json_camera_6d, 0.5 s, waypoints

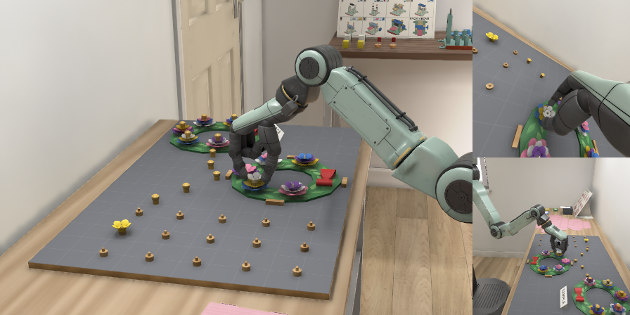R 35 29 1326, 0 93 37, -87 -18 47, 18, tips 19 29 149, 21 78 150, 8 53 88, -13 48 78. Camera 550, -3 -94 -35
{"arm": {"position": [0.035, 0.029, 1.326], "rotation": [-0.502, 0.321, -0.803, -0.865, -0.185, 0.466], "gripper": 0.018, "thumb": [0.019, 0.029, 0.149], "index": [0.021, 0.078, 0.150], "middle": [0.008, 0.053, 0.088], "ring": [-0.013, 0.048, 0.078]}}

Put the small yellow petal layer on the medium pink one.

{"arm": {"position": [-0.012, 0.017, 1.287], "rotation": [-0.523, 0.316, -0.791, -0.852, -0.195, 0.485], "gripper": 0.031, "thumb": [0.019, 0.020, 0.148], "index": [0.019, 0.089, 0.150], "middle": [0.008, 0.053, 0.089], "ring": [-0.013, 0.048, 0.079]}}
